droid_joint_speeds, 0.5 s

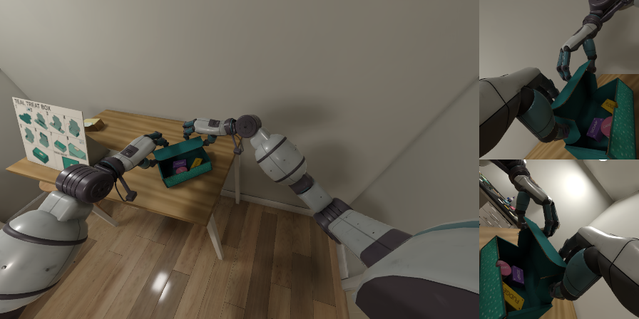R joints 51 28 -18 108 69 -50 -43, 779 -80 147, 52 39 -75, 32 73 60, 51, tips 21 22 154, 30 93 155, 6 93 155. L joints 54 41 -34 117 41 -35 -5, 752 73 148, 60 -28 -75, -45 66 -61, 51, tips 21 -22 153, 30 -94 155, 6 -93 154. Torso joints 446. Base. Head -24 46. Camera 205 -33 584, 64 -28 -72, -40 -91 0

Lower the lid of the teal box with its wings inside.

[0.25, 0.09, -0.11, -0.31, 0.64, -0.49, -0.59, 0.58, 0.002, 0.001, -0.002, 0.000, 0.000, 0.000, 0.000, 0.000, 0.000, 0.45, 0.27, -0.44, -0.24, 1.49, 0.04, -1.23, 0.59, 0.001, -0.002, 0.000, 0.000, 0.000, 0.000, 0.000, 0.000, 0.000, -0.001, 0.000, 0.000, 0.000, 0.00, 0.00]
